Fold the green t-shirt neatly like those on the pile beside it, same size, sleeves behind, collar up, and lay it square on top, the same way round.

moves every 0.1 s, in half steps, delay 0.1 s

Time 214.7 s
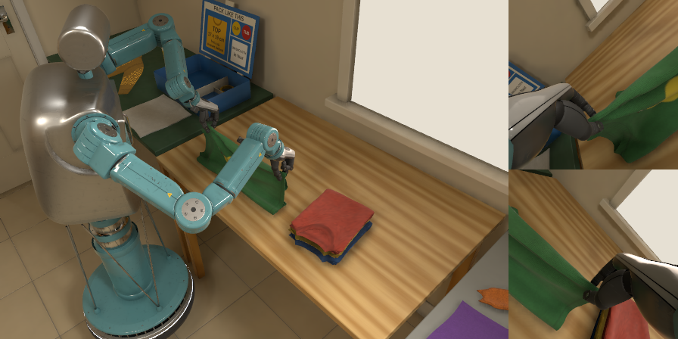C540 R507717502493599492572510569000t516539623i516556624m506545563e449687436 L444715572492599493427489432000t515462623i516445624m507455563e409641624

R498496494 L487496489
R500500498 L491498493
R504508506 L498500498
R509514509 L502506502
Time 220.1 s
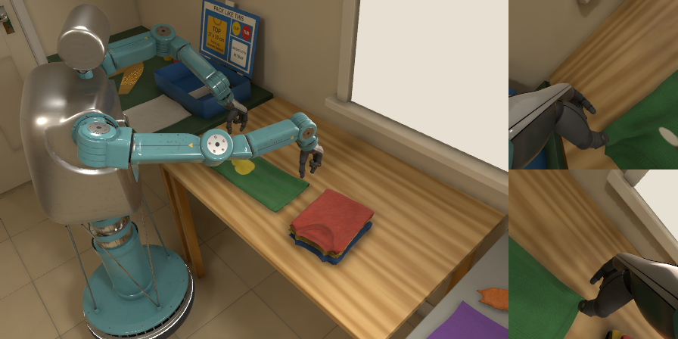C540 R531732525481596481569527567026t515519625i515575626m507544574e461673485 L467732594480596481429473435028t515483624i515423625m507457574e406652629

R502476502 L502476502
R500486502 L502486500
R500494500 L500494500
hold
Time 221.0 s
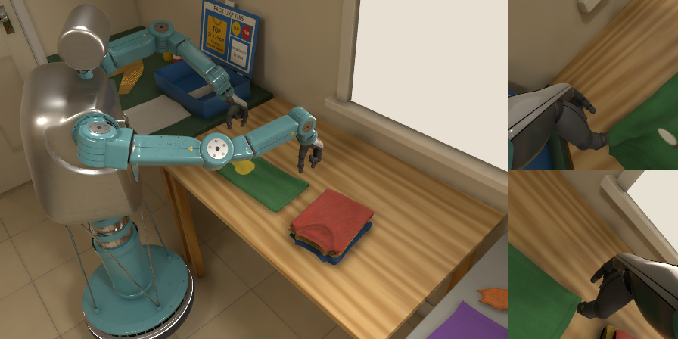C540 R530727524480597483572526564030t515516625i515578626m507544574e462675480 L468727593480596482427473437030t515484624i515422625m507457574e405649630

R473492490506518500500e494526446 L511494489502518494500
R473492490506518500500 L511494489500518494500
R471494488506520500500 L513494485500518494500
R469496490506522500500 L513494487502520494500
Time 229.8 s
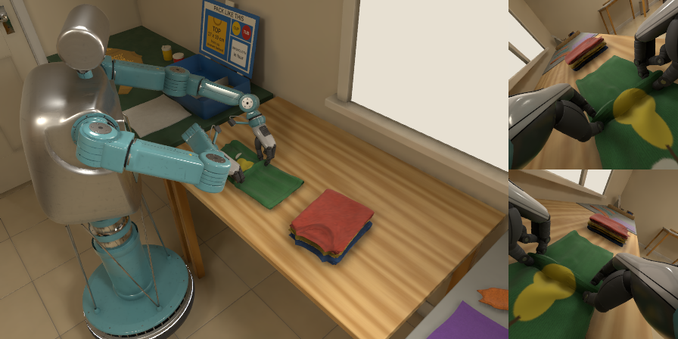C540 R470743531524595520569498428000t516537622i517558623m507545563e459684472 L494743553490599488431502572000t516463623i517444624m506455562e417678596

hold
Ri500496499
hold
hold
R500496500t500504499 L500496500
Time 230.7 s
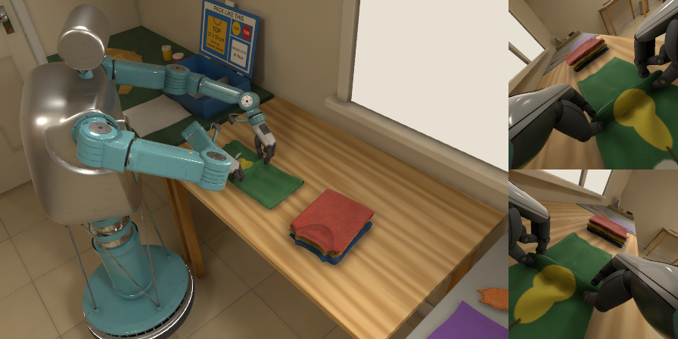C540 R470740531524595520569498428000t516537623i516558624m507545563e460682472 L494740553490599488431502572000t516463623i517444624m506455562e417676598

hold
Rt499503499i500497499 Lt499496500i500503499m500500502
R500502500t499502500i500498500 L500502500t499502501i499497500m500501507
R500504500t499499500i499500500m500500502 L500504500t499509501i499491501m500500507
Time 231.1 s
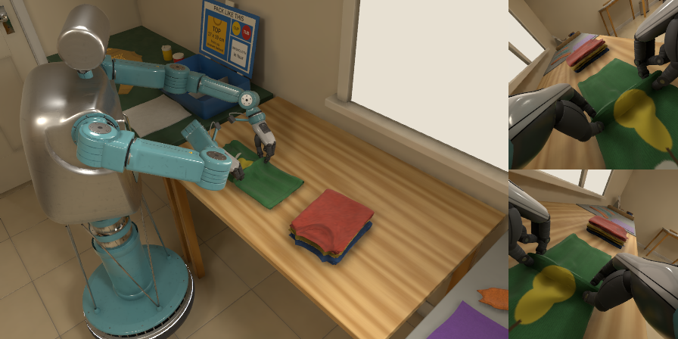C540 R470740531524595520569498428000t516537623i516558624m507545563e460682472 L494740553490599488431502572000t516463623i516444624m506455563e417676598

R500506500t499495501i499504501m499500504 L500506500t499506501i499494501m500501509
R500506500t499488501i499510501m499497508 L500506500t499511501i499490501
R500508500t499488501i499511501m499499509 L500506500
R498508500t500492501i500507501 L500508498t500506500m500500502
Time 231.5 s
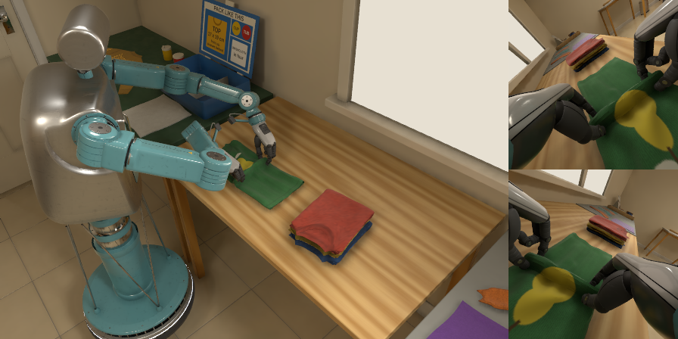C540 R470741531524595520569498428009t515530624i515564625m506543569e459683472 L494741554490599488431502572012t515472625i515434626m506457573e417677598

R498510500i500503500 L500510498
R500510500m500500502 L500510500
R502508500 L500508500
R500506500 L500506500
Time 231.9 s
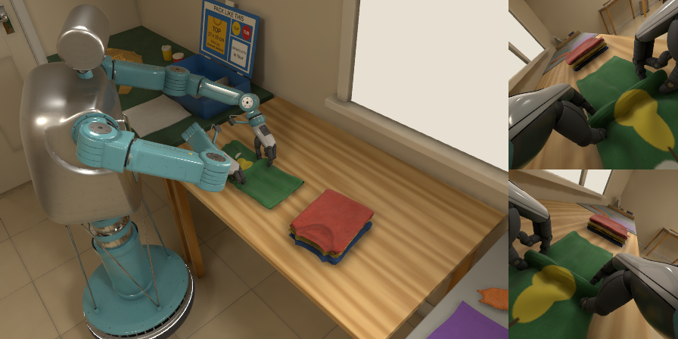C540 R470743531524595520569498428017t515525625i515569625m506543574e459683472 L494742553490599488431502572017t515475624i515431626m507457574e417677596

Rt500499500
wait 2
R502506500t500502500i500499500 Lt500498500i500502500
Rt500506499i500495499m500500499 L500506500t501498500
Rt501510498i501491498m500500497
Rt501510498i501490498 Lt501498500i500502499
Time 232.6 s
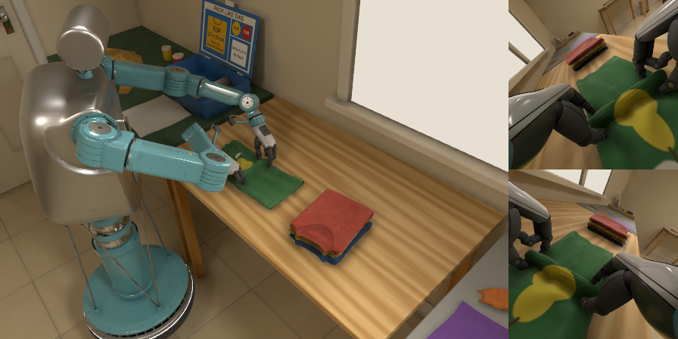C540 R470743531524595520569498428015t515526624i515569625m506543574e459684472 L494742553490599488431502572016t515475624i515432626m507457574e417678596

Rm500500497
Rt500505499i501495499m500500497 Lt500498500i500503500
Rt499504499i500496499m500500497 Lt500495499i500506499m500500499
Rm500500497 Lt500491498i501509498m500500497
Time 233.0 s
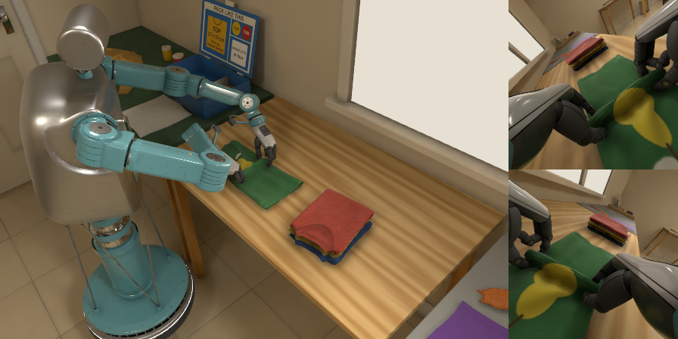C540 R470743531524595520569498428002t517535623i517560624m506543570e459684472 L494742553490599488431502572014t515474624i515433625m507457574e418678596

Rt499501500i499499500m500500497 Lt501489497i502510497
Rt500503500i500497500m500500497 Li501507498m500500497
Rm500500497 Lm500500497
Rt500504499i501496499m500500497 Lm500500497
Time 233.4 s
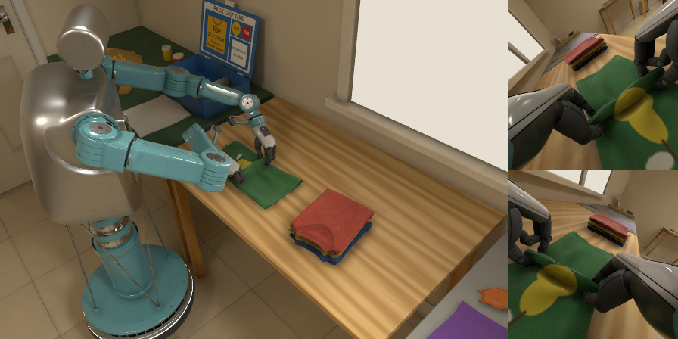C540 R470743531524595520569498428000t516536623i516559624m506543566e459684472 L494743553490599488431502572001t516466622i516442623m507457571e417678596

Rt500505499i501495499m500501498 Lt500497500i501503500m500500497
Lt500496500i501504500m500500497
Rm500501499 Lm500500497
Rt499505499i500495499m500501499 Lt500495499i500505499m500500497
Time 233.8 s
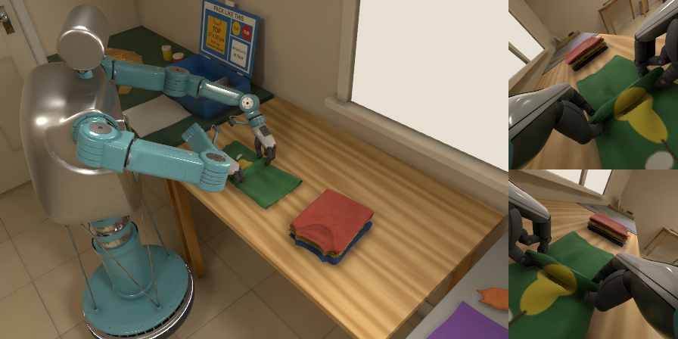C540 R470743531524595520569498428000t516537623i517558624m506544564e459684472 L494743553490599488431502572001t516465623i517443624m507456567e417678596

L500504502t500494498i500506498m500500497
Rt500506498i501494498
Ri501494498 Li501506498m500499498
Lt500494499
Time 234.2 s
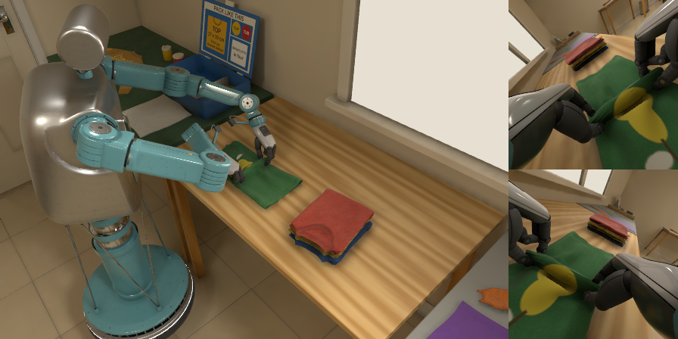C540 R470743531524595520569498428000t516538623i517558624m506545563e459684472 L494743553490599488431502572000t516465623i516443624m507456564e417678596

Rt500506498
hold
hold
Lt500493498i501507498
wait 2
R500498500 L500498500
R500490500 L500490500
R502482500 L500482502
R502476500 L498476500e503480516
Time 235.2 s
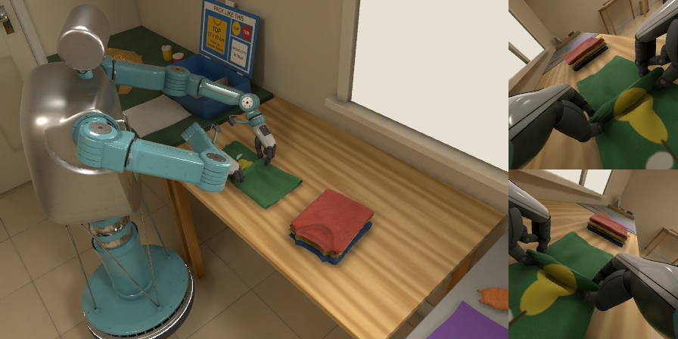C540 R470742531524595520569498428000t516538623i516558624m506545563e459683472 L494741553490599488431502572000t516464623i516443624m507455563e417677598

R500474500 L498474500e503478516
R500472500 L500472500e503482514
R500470500 L500470500
R500468500e510476501 L502466500
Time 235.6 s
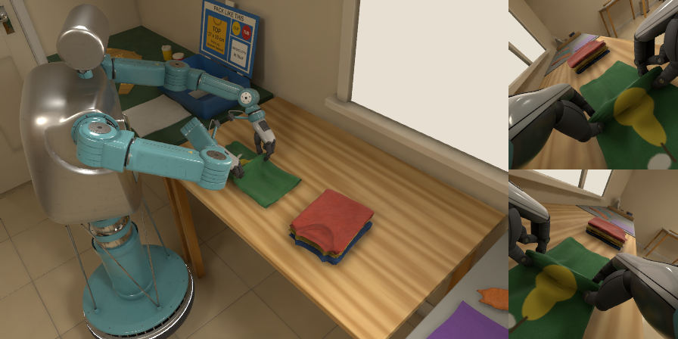C540 R470736531524595520569498428000t516538623i516558624m506545563e460680472 L494736553490599488431502572000t516464623i516443624m507455563e418673601

R500466500e512464505 L500466500
R500466500e512460505 L500466500
R500466500e512462505 L500466500
R500466500e510462505 L500464500
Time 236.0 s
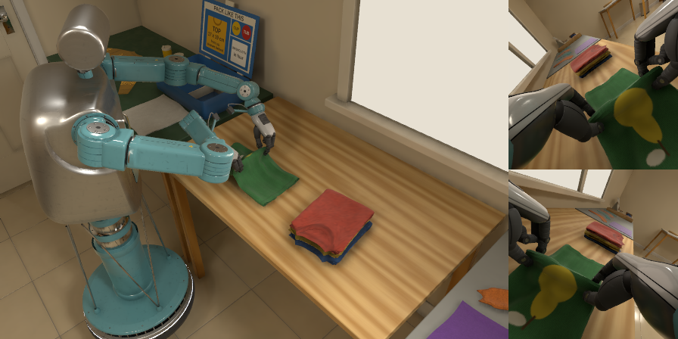C540 R470730531524595520569498428000t516538623i516558624m506545563e462675473 L494729553490599488431502572000t516464623i516443624m507455563e418670603

R500466500e508464503 L500466500
R500466500e506466504 L500466500
R498470500e506468504 L500470498
R500472500e504470506 L500472500
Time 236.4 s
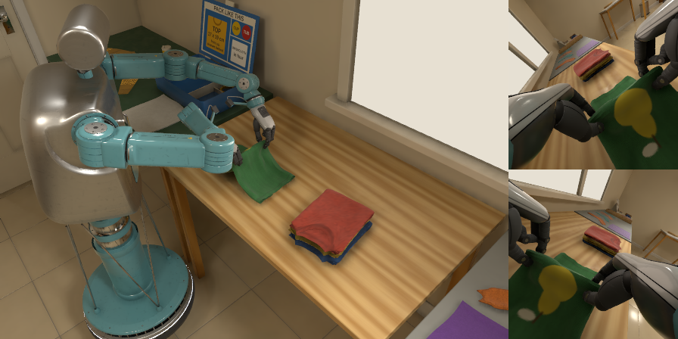C540 R470722531524595520569498428000t516538623i516558624m506545563e464667473 L494722553490599488431502572000t516464623i516443624m507455563e418666605

R500474500e504472502 L500474500
R500474500e502476502 L500476500
R500478500e502480502 L500478500
R500482500e502484502 L500482500
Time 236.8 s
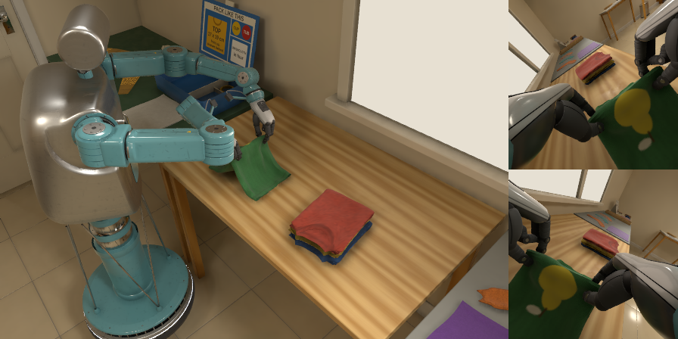C540 R470717531524595520569498428000t516538623i516558624m506545563e465661474 L494717553490599488431502572000t516464623i516443624m507455563e418663606

R500492500
hold
L500500500
R500500500
R500498500 L500498500
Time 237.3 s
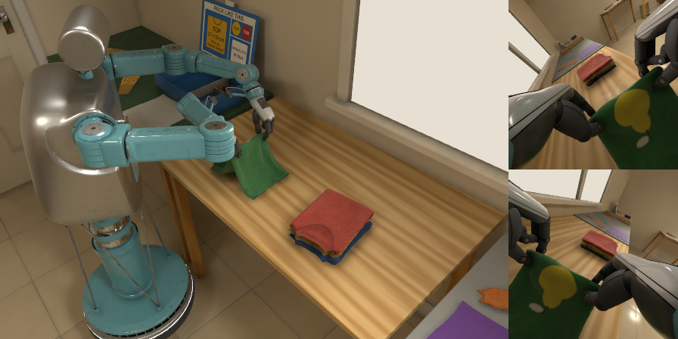C540 R470714531524595520569498428000t516538623i516558624m506545563e465659474 L494714553490599488431502572000t516464623i516443624m507455563e418661606

R500490500 L500490500
R500482500e500482500 L500482500
R500476500e500474502 L500476502
R500472500e500472502 L500472500
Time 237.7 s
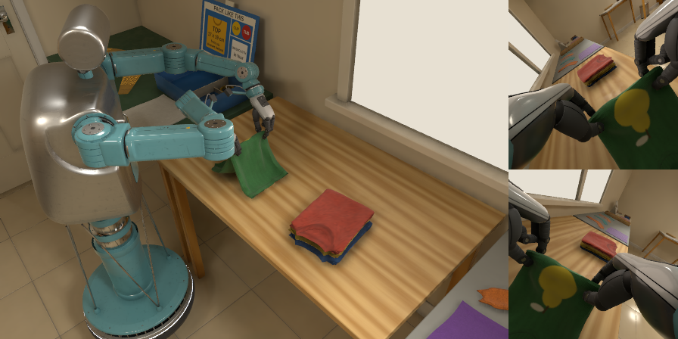C540 R470712531524595520569498428000t516538623i516558624m506545563e465658474 L494712553490599488431502572000t516464623i516443624m507455563e418660607

R500470500e502472498 L500470500
R500468500e500470500 L500466500
R500466502e500468500 L500464500
R500462502e498458500 L500462500
